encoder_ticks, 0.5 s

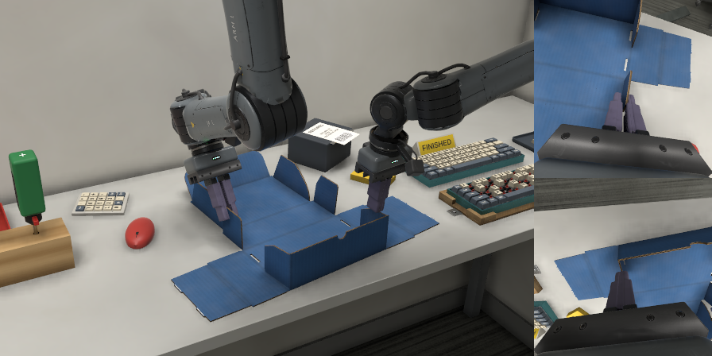R joints -23 31 -68 114 48 -68 23, 92 -105 885, 10 0 -99, -2 100 0, 0. L joints -6 -10 -1 79 -26 -107 31, 255 127 856, -53 -2 -85, -3 100 0, 10. Torso joints 650. Base. Camera -701 687 1518, 73 -50 -47, -56 -83 1
1782,2398,1278,3342,2598,1274,2309,0,1981,1936,2035,2947,1754,827,2405,10,650,0,0,2048

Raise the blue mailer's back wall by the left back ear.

1779,2396,1282,3335,2593,1280,2313,0,1979,1937,2033,2949,1754,830,2407,1,650,0,0,2048
